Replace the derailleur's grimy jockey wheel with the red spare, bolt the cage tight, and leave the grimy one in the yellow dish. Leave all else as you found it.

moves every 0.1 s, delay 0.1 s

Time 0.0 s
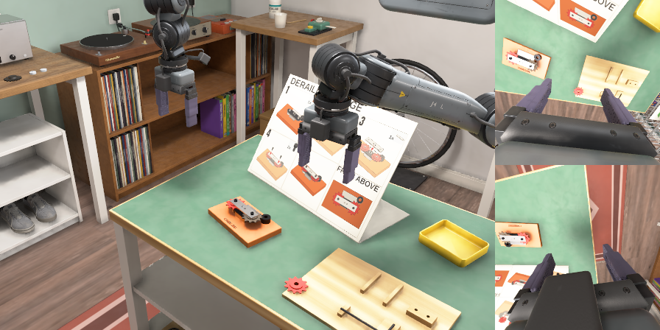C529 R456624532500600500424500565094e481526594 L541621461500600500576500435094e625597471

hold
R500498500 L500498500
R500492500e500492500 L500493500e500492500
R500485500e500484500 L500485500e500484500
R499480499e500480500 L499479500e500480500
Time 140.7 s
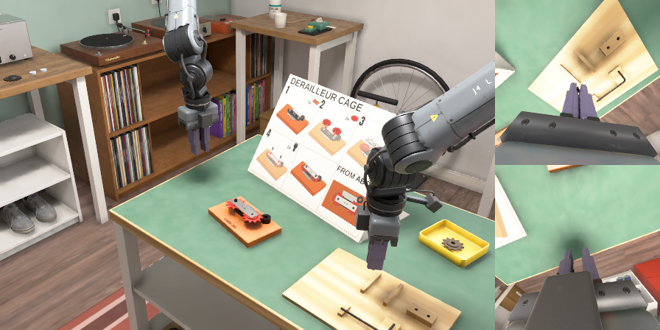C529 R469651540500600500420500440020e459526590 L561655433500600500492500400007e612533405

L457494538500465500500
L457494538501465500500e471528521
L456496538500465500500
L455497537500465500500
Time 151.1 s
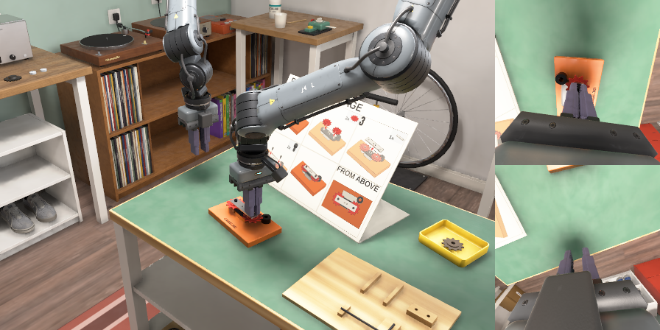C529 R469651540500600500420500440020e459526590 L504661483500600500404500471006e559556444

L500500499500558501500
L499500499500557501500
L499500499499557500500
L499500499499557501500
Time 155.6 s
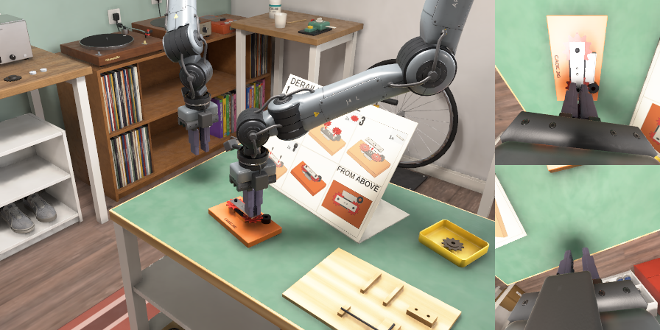C529 R469651540500600500420500440020e459526590 L504662483500600501587499550007e587571478

L499500500500524500500
L499500500500543500500
L499500500500554501500
L499500501500559501500
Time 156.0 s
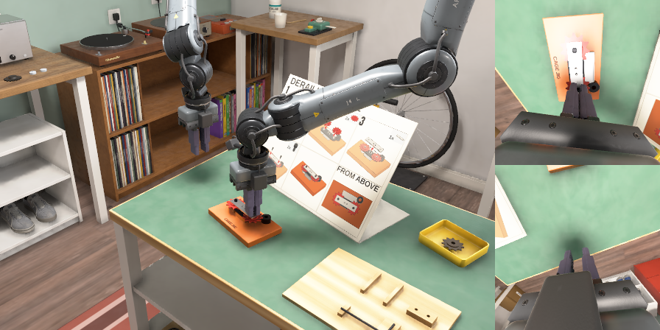C529 R469651540500600500420500440020e459526590 L504662483500600500596500528006e587571475

L499500501500559500500e490497474
L499500501500559500500
L499500501500560500500
L499500500500560500500
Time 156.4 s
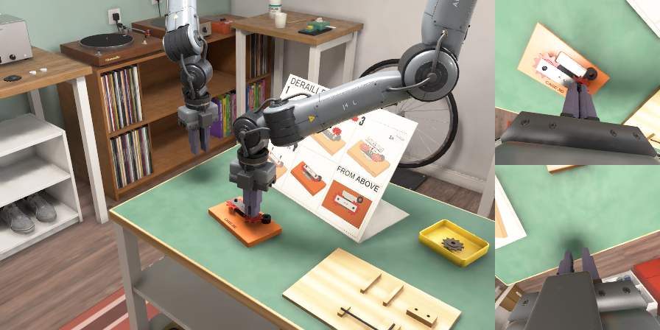C529 R469651540500600500420500440020e459526590 L504662483500600500583500444006e583570465

L499500500500559500500
L500500500500559501500e478489475
L500500500500559501500
L500500500500559500500
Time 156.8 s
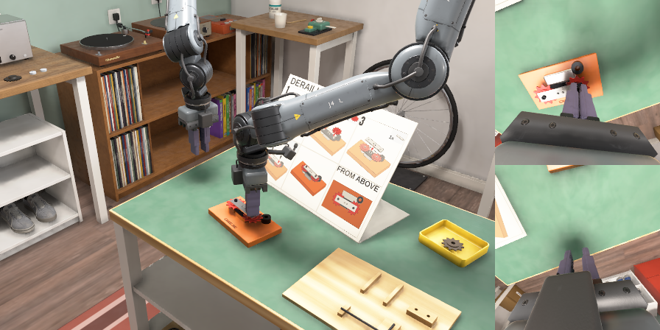C529 R469651540500600500420500440020e459526590 L504662483500600500508500400006e575566455

L500500500500559500500
L500500500500559500500
L500500500500559500500
L500500500500559500500
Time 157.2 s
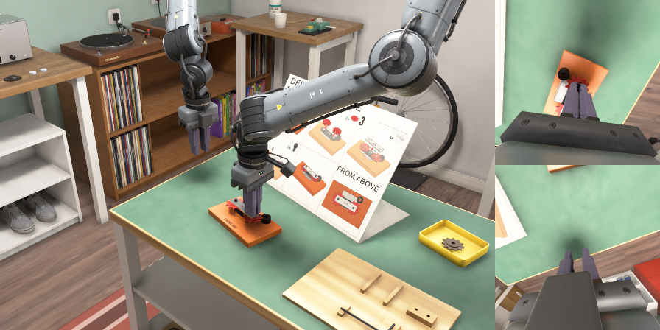C529 R469651540500600500420500440020e459526590 L504662483500600500427500432006e565560447

L499500500500559500500
L499500500500559500500
L499500500500559501500e476482493
L499500500500559501500
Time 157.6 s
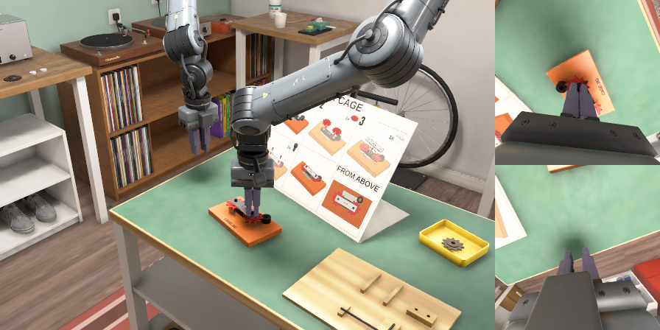C529 R469651540500600500420500440020e459526590 L504662483500600500401500515006e556554443

L499500500500559500500
L499500500500559500500
L499500500500557501510
L499500500500549501508
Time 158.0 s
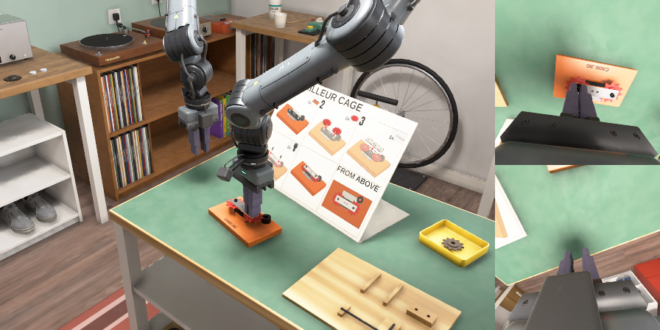C529 R469651540500600500420500440020e459526590 L504662483501600500450500586006e546546442

L499500500500535500500
L499500500500506500500
L500500499500478500500
L501500499500458500500
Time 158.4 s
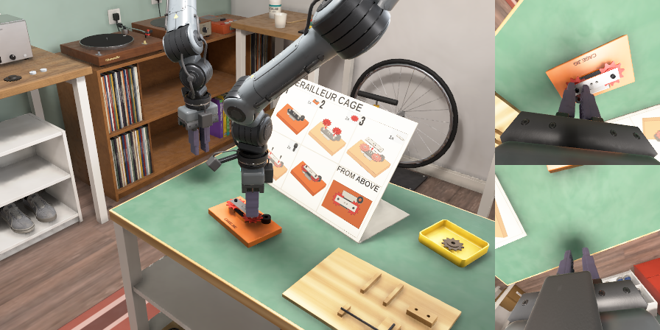C529 R468651540500600500420500440020e459526590 L504662483500600501487499599014e543543442

L500500500499447500500
L500500500499443500500
L500501500500442500500
L501501499500443500500
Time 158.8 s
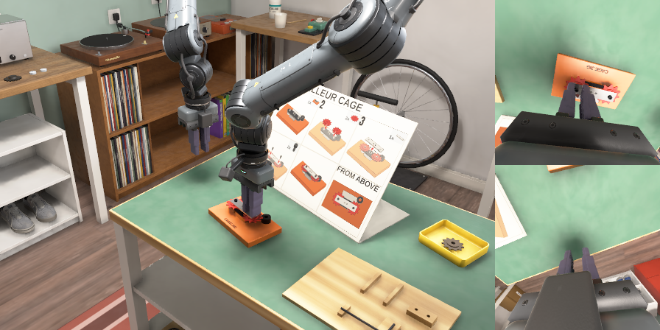C529 R469651540500600500420500440020e459526590 L504662483500600500419500559014e552550442

L500500500500443500500
L500500500500443500500e518514505
L500500500500442500500
L500500500500442500500
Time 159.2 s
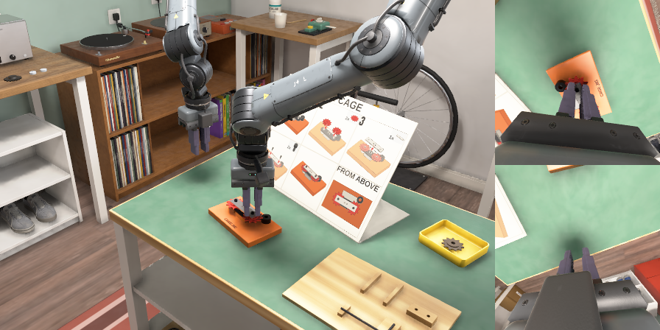C529 R469651540500600500420500440020e459526590 L504662483500600500401500485014e558556444

L501501501500443500500
L500501500499443500500
L499500500500443500500
L500500501500443501500
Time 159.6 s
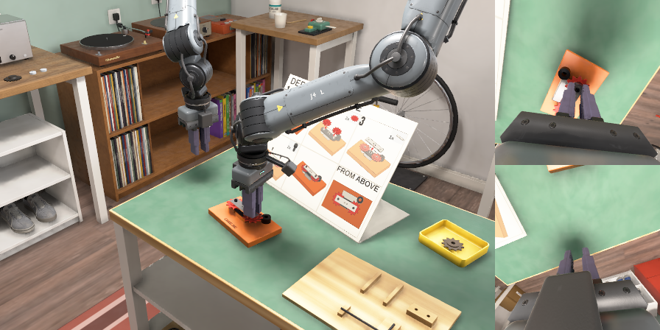C529 R469651540500600500420500440020e459526590 L504662483500600500450500413014e568562449

L500500501499443500500
L500500501500443500500
L499500500500443501500e519508520
L500500500499443500500
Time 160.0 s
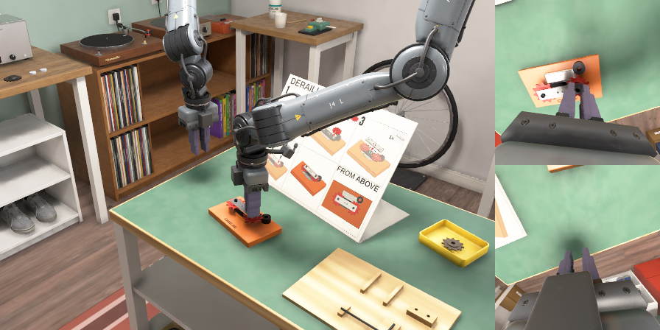C529 R469651540500600500420500440020e459526590 L504662483500600500536500407014e578568459

L499500500499443500500
L499500501500442501500
L500500500500443501500
L500499500499443500500e507502519
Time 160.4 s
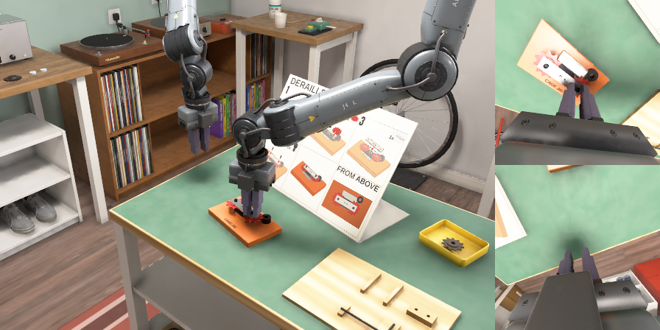C529 R469651540500600500420500440020e459526590 L504662483500600501596500471014e585570469

L499499501499445500486
L498500501499453501500
L499500501499465501500
L500500500499481500500
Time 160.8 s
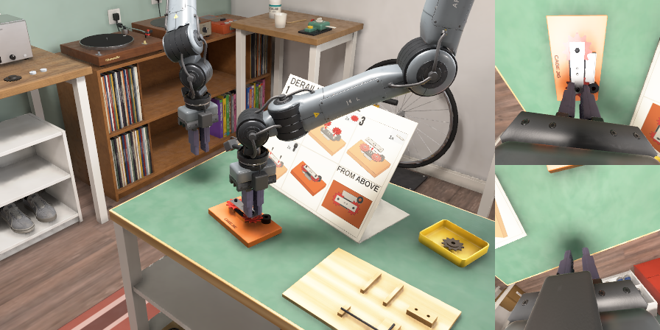C529 R469651540500600500420500440020e459526590 L504662483500600500583500556014e587571479

hold
L500500500500500500500
hold
hold
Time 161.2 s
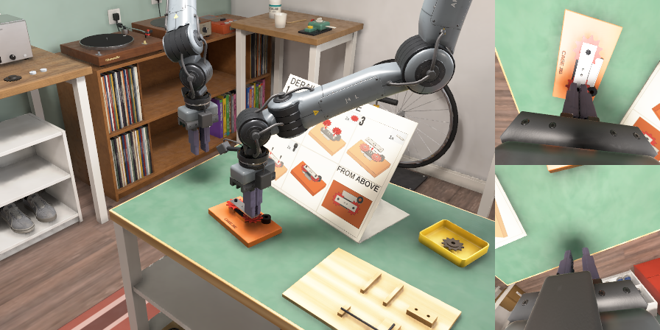C529 R469651540500600500420500440020e459526590 L504662483500600500577500564006e587571480

hold
L499500500500515500500
L499500500500531500500
L499500500500544500500
L499500500500553500500e496499476
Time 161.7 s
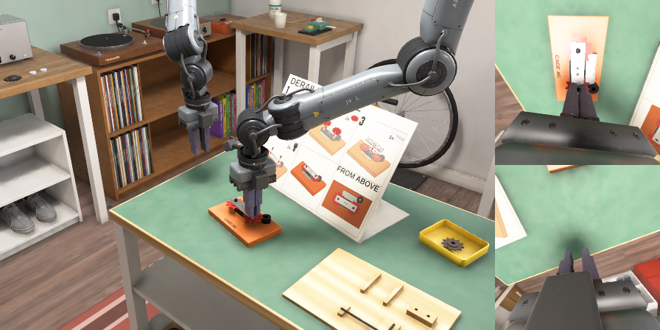C529 R469651540500600500420500440020e459526590 L504662483500600500596500527006e587571476

L499500500500557500500
L499500500500558501500
L499500500500559501500
L499500500500559500500e484494474
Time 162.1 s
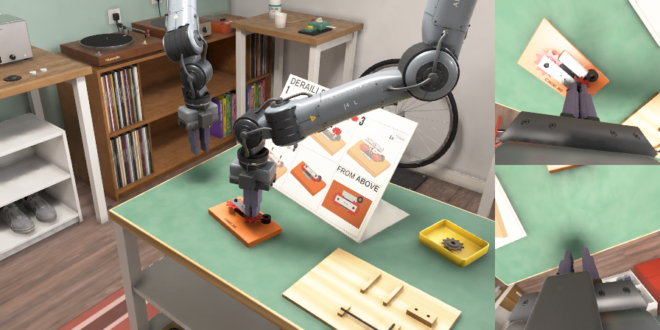C529 R469651540500600500420500440020e459526590 L504662483500600500582500443006e583570465

L499500500500558500500
L499500500500558500500
L499500500500559501500
L499500500500559501500
